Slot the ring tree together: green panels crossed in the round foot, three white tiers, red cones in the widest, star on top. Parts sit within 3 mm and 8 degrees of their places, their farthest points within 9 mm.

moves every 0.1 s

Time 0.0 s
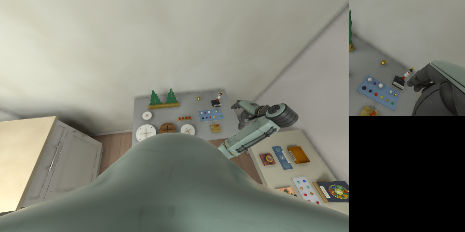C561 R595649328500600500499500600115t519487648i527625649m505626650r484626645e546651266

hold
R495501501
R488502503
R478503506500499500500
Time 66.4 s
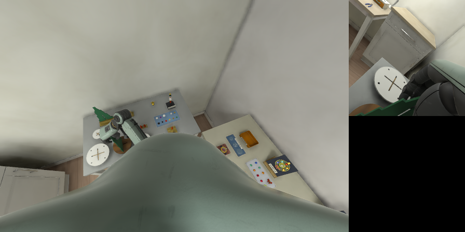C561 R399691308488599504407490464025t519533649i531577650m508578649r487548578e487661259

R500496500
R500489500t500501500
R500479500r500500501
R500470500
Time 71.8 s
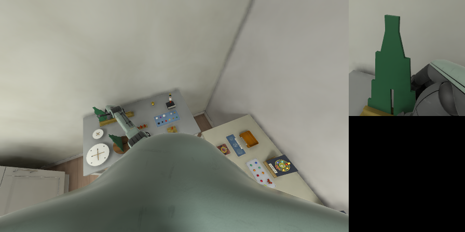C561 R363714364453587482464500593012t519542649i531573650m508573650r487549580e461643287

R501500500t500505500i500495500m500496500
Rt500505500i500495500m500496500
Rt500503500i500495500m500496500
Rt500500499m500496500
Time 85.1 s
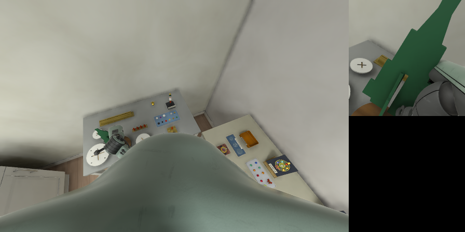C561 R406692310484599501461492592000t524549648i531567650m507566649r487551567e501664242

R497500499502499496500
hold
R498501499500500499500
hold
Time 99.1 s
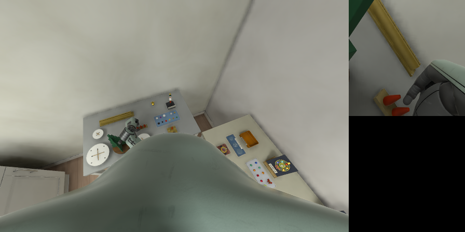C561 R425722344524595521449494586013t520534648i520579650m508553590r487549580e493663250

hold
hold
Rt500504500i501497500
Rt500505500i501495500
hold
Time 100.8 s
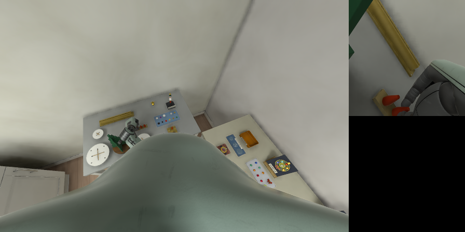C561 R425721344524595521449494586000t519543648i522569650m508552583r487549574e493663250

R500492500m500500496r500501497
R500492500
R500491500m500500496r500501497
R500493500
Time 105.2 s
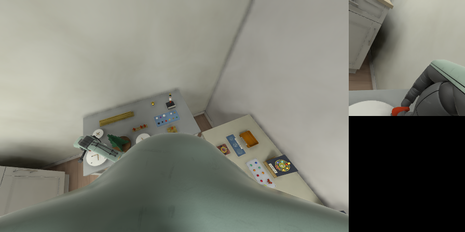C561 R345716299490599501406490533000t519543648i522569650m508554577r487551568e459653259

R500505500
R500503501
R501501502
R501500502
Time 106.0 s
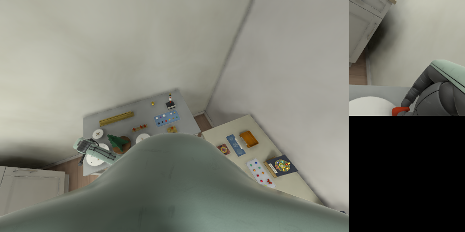C561 R344718299494599513406490532000t519543648i522569650m508554577r487551568e459653257

R498500492515500495500
R498501493515500495500
R498502494515500496500
R499501496509500498500
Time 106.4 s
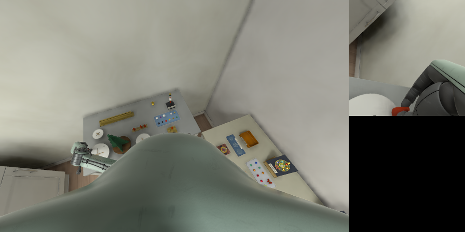C561 R344718297500594534405489529000t520543648i522569650m509555576r487552567e457653253

R500501498
hold
hold
hold
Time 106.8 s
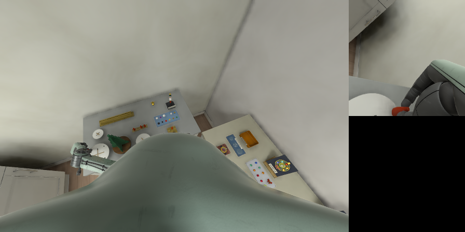C561 R344718296500594535405489529000t520543648i522569650m509555576r487552567e457653252

hold
R503500499499500499500
R506500498498500499500
R507500497
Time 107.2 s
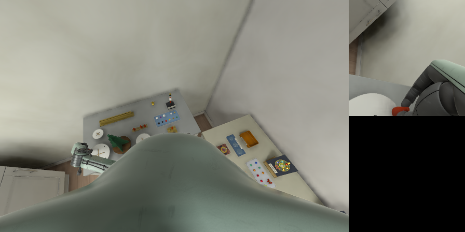C561 R346718296501594533405490529000t520543648i522569650m509555576r487552567e458653252

R507500497
R504501498
R501502500
R500504499502500499500
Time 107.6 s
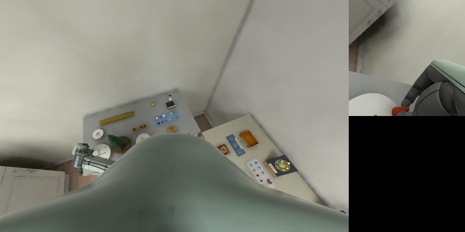C561 R347718295501594533405490529000t520543648i522569650m509555576r487552567e460654252

R500504499
R501504500498500500500
R502504502495500501500
R501501502
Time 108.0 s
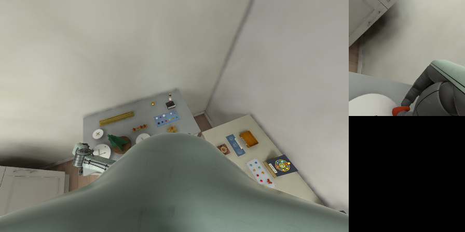C561 R347718296500595531405490530000t520543648i521570650m509555576r487552567e459654252

R500499500501500499500
R496499497
R491499496
R489499496
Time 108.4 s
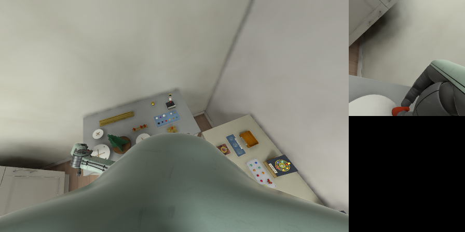C561 R344718294501594533405491529000t520543648i522569650m509555576r487552567e458653252

R489499496
hold
R498499499
hold
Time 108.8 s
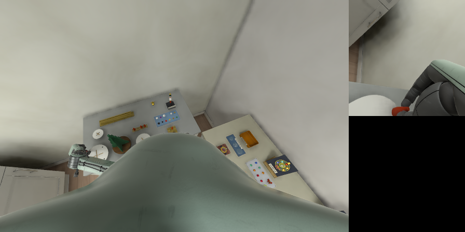C561 R342718293501594533405491529000t520543648i522569650m509555576r487552567e455652252

hold
R500500500t500506498i501493498
Rt500502499i500498499
Rt500499500i500501500
hold
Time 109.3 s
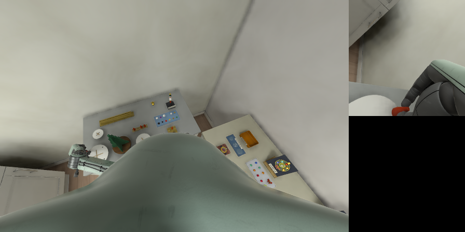C561 R342718293501594533405491529002t520541648i521571650m509555576r487552567e455652252

Rt500499500i500501500
Ri500501500
Rt500497500i499503500
Rt500495500i499505500m500498503r500499504
Rm500499504r500497507
Ri500503500m500499509r500497509
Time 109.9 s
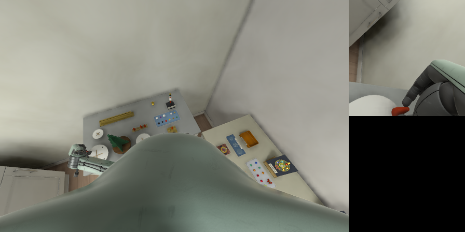C561 R342718293501594533405491529009t520537648i521576650m509553578r487550571e455652252

R500499500m499501506r500498507
R500493498t500499500m499500503r500500505
R500486495m500500503r500500503
R500479493m500500503
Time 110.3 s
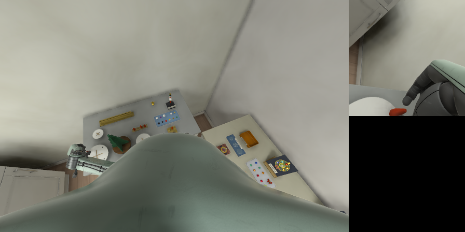C561 R342715292501594533405491529010t520536648i521577650m508553585r487548579e456652251

R500474493r500500501
R500477494m500500503
R500484496
R500492498
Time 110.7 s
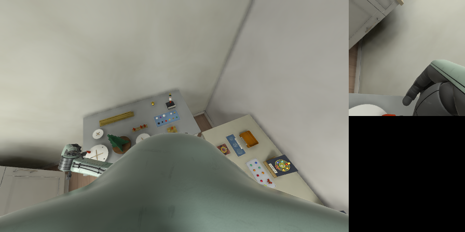C561 R342706290501594533405491529011t520535648i521577650m508553589r487548579e456653250

hold
hold
R505499506t500498500i499502500
R510498513
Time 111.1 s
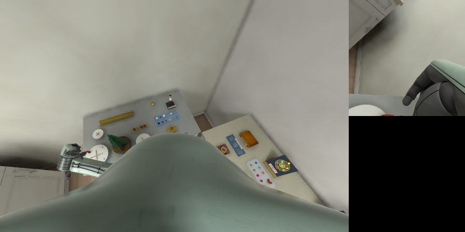C561 R342705290501594533405491529011t520535648i521577650m508553589r487548580e457653250

R517497522
R523496529
R528494535501501500500
R532493538501502500500
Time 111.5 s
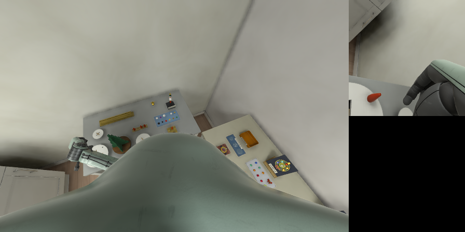C561 R352703302501594533405491530013t519533648i520579650m508553589r487548580e464656253

R533491538500503500500
R534490537500505499500
R534489535500508499500
R534486534500510499500
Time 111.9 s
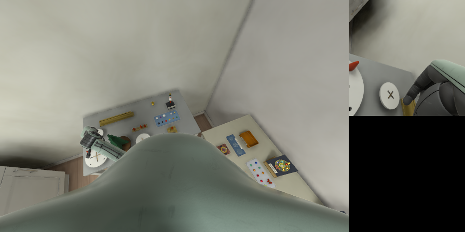C561 R367698319503594533408491537013t519533648i520579650m508553589r487548580e472658256

R536485532499512499500
R537484531499514499500
R539487529500515499500
R541492527500515499500
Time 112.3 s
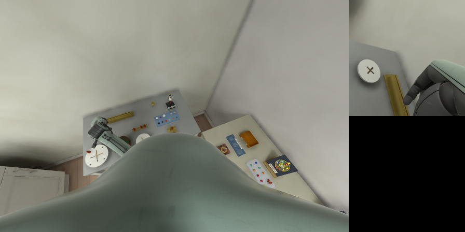C561 R382693331509595530415492552013t519533648i520579650m508553589r487548580e477659258

R543502522500513498500
R543512517500511499500
R542523511500508499500
R539528506500505499500
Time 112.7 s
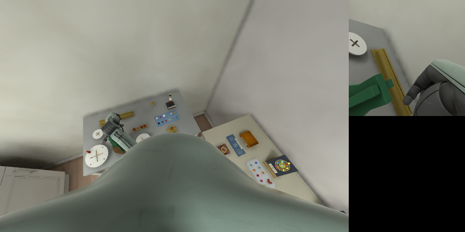C561 R401695340515595527426493567013t519533648i520579650m508553589r487548580e485662255

R534529503
R528527501
R519521500501501500500
R512514499
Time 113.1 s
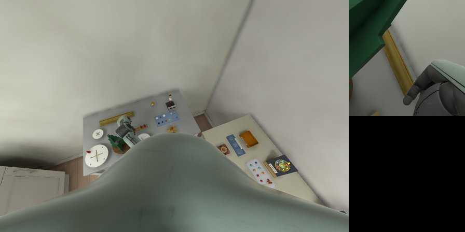C561 R416708341516595527428493569013t519533648i520579650m508553589r487548580e494663249

R506506499
hold
hold
hold
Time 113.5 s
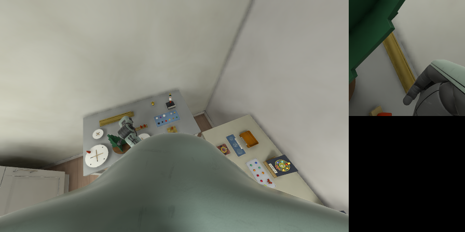C561 R417710341517595527428493569013t519533648i520579650m508553589r487548580e495663248

R500507500499501499500
R500514500
R501520501
R501523501
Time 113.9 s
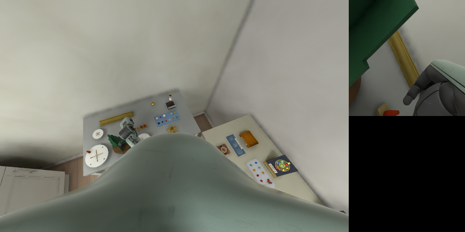C561 R418717341518595526429494570013t519533648i520579650m508553589r487548580e495663249

R501520501
R500513500
R500506500
R500502500
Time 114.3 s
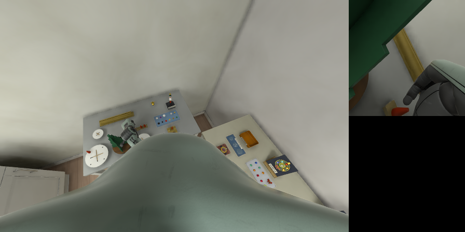C561 R418722341518595526429494570013t519533648i520579650m508553589r487548580e494663249

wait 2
Rt500501500i500498500
Rt500504500i501495500
hold
Rt500504500i501495500
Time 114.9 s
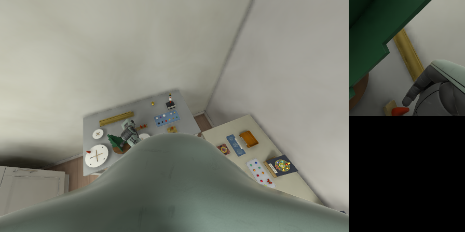C561 R418722341518595526429494570010t519536648i521576650m508553589r487548580e495663249

Rt500503500i500495500
Rt500503500i500495500
Rt500503500i500495500
Rt500503500i501495500
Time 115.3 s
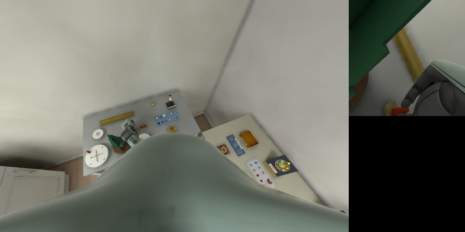C561 R418722341518595526429494570002t520540648i521570650m508553589r487548580e494663249

Rt500499500i500498499
Rt500503499i501495498m500499499r500500499
Rt500508498i501492497m500500496r500500496
Rt501510497i501491497m500500496
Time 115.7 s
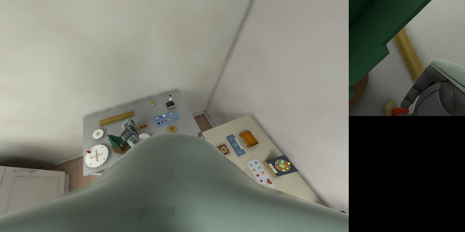C561 R418722341518595526429494570001t519540648i522567650m508553587r487548578e494663249

Rm500500496r500500496
R500498500t502510497m500500496r500500497
R500496500m500500496r500500497
R500493500t502509498m500500496r500501497
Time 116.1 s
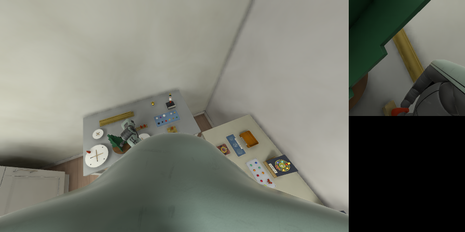C561 R418721341518595526429494570000t519541648i522567650m508553582r487548573e495663249

R500491500
R500490500m500500497r500501497
R500492500m500500497r500501497
R500495500
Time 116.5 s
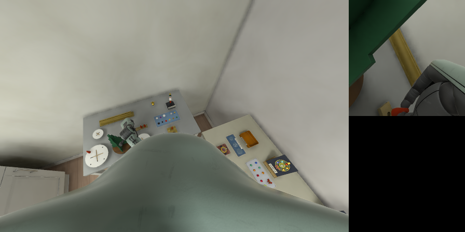C561 R418717341518595526429494570000t519541648i522567650m508553578r487550570e495663249

Rm500501498r500501498
hold
hold
R497494500
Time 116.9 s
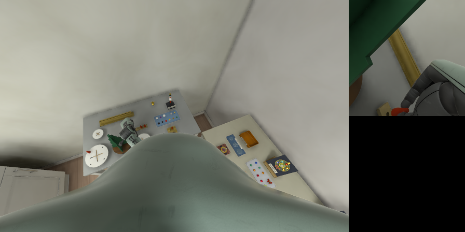C561 R418717341518595526429494570001t519541648i522567650m508554576r487551568e495663249

R492486499
R486477497
R480471496499501501500
R473467493498503503500
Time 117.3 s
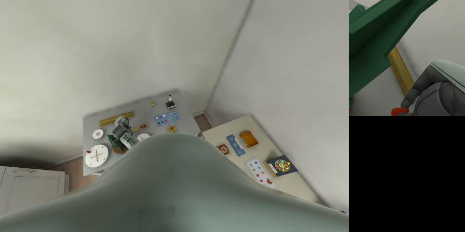C561 R410706340517595525430494571001t519541648i522567650m508554576r487551568e491663251

R468465491497505504500
R465468489495507505500
R463472486494510507500
R461478482493511509500
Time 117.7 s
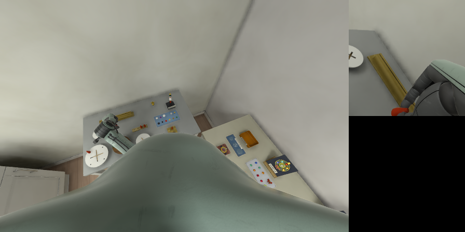C561 R396693335511598518438493578001t519541648i522567650m508554576r487551568e481661256

R461486479493511509500
R462497474494510508500
R465508470495509507500
R470519469496506505500
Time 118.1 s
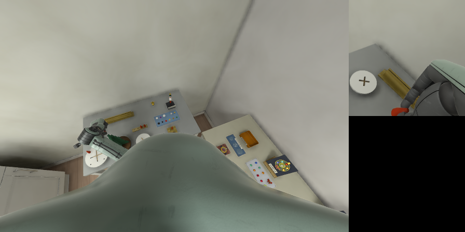C561 R378693321500600507453494588001t519541648i522567650m508554576r487551568e472658257

R475526468497504504500
R478530468498503504500
R480531470498503503500
R484530476498502502500
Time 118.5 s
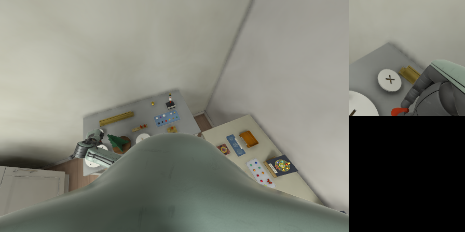C561 R368706308496600504458495591001t519541648i522567650m508554576r487551568e468657253

R488527483
R494522491
R498516498500500501500
R500508500
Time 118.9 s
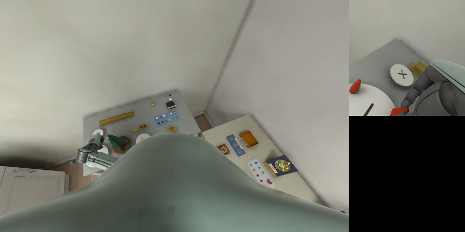C561 R365715304496600504459495591001t519541648i522567650m508554576r487551568e467657252

R501502500
hold
hold
R500501501t503510497r500501500
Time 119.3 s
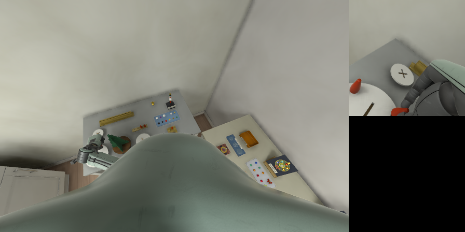C561 R365715304495600504459495591001t519541648i522567650m508554576r487551568e467657252

R500503501501501499500
R500505500
R501505499
R502503500
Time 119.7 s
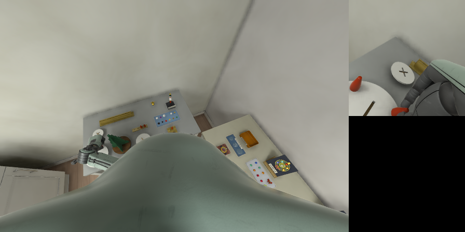C561 R366717304496600505459494591000t520541648i522567650m508554576r487552568e467657252

R502501501
R502500501
R501500501500500499500
R498500500503500494500
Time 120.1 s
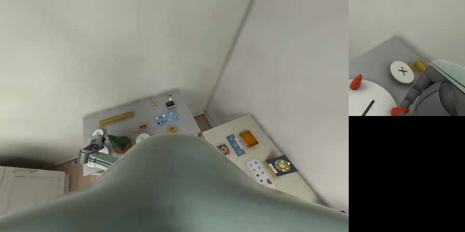C561 R366717305498600505459494591000t520541648i522567650m508554576r487552568e467657252

R495500498506500489500
R493500496507499486500
R493501497507500485500
R493502497506500485500
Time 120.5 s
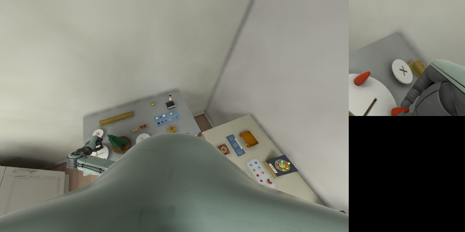C561 R364717304519597516458494590000t520541648i522568650m508554576r487552568e456652252

R494503497506500486500
R496503497504500491500
hold
hold
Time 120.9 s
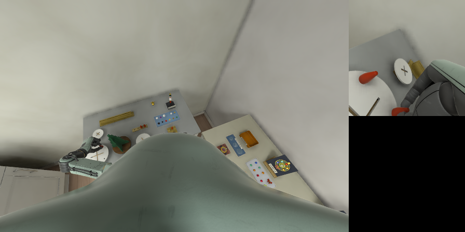C561 R363717303529594520457494590000t520541648i522568650m508554576r487552568e447647251

hold
R501499500
R501495500
hold
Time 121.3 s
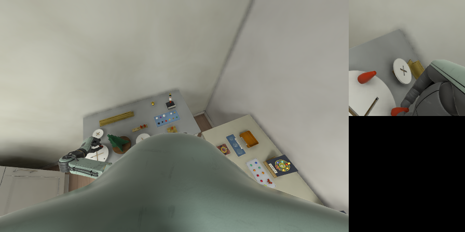C561 R363716303529594520457494590000t520541648i522568650m508554576r487552568e447647251

hold
hold
hold
R501499501498500504500
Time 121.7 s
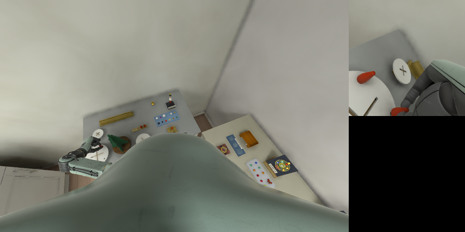C561 R363716303528594520457494590000t520541648i522568650m508554576r487552568e447647251

R503499502497500508500
R506499502496500511500
R506498503495500512500
R506499503494500513500
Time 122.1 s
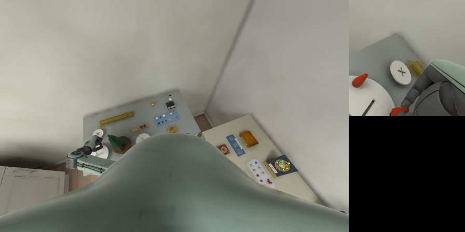C561 R365715304514598514458493590000t520541648i522568650m508554576r487552568e457653251

R505500503494500513500
R505500502496500511500
R504499501497500508500
R502500501498500504500
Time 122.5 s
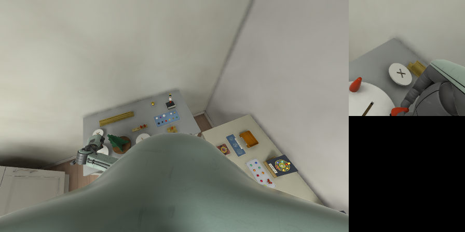C561 R366715305497600507459493591000t520541648i522568650m508554576r487552568e466657251

hold
hold
hold
R500501500500501500500
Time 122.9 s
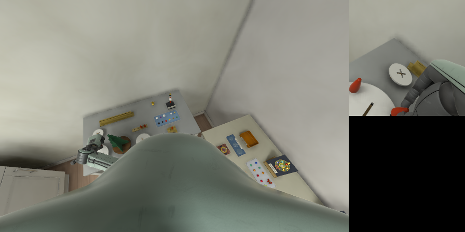C561 R366715305497600506459493591000t520541648i522568650m508554576r487552568e467657251

R500503500
R500505500
R500505500
R501503500
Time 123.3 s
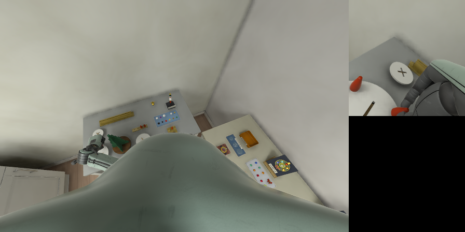C561 R366717305497600506460493591000t520541648i522568650m508554576r487552568e466657251

R503501501
R503500501
R502500501500500499500
R498500500502500494500
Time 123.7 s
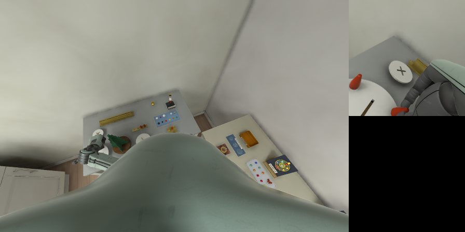C561 R367717305499600507460493591000t520541648i522568650m508554576r487552568e467657251

R495500498505500488500
R493500496507500486500
R493501497507500486500
R493501497507500485500
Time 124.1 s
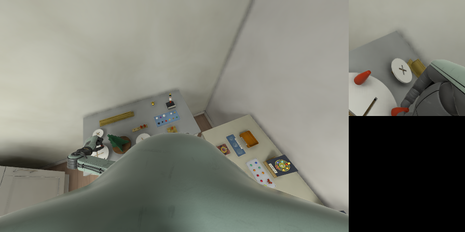C561 R365718305520597517458493591000t520541648i522568650m508554576r487552568e456652251

R494501497506500486500
R496500498504500492500
hold
hold
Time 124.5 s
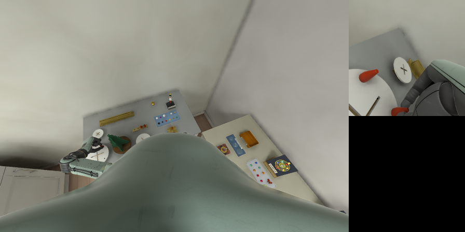C561 R364718304529593521458493590000t520541648i522568650m508554576r487552568e447647251

hold
hold
R500500497499500501500
R500500494498500502500
